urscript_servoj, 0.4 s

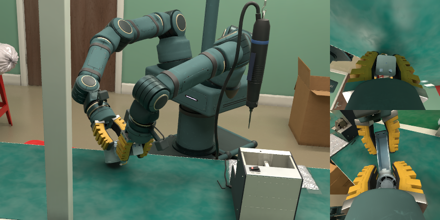R joints -13 88 28 40 17 41 93, 677 290 76, 4 87 -49, 100 -6 -2, 34. L joints 36 65 44 48 138 -79 77, 683 362 74, -1 -32 -95, 99 -15 4, 27. Torso joints 7. Camera 1327 1143 615, -64 -67 -38, -74 67 7
servoj([-0.2323, 1.5410, 0.4909, 0.6988, 0.2900, 0.7222, 1.6311]) # right
rq_move(156) # right
servoj([0.6293, 1.1362, 0.7753, 0.8371, 2.4110, -1.3752, 1.3454]) # left
rq_move(176) # left
set_torso([0.007])

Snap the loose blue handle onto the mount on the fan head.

servoj([-0.2309, 1.5404, 0.4899, 0.6980, 0.2890, 0.7242, 1.6307]) # right
rq_move(164) # right
servoj([0.6285, 1.1398, 0.7766, 0.8153, 2.4115, -1.3900, 1.3312]) # left
rq_move(205) # left
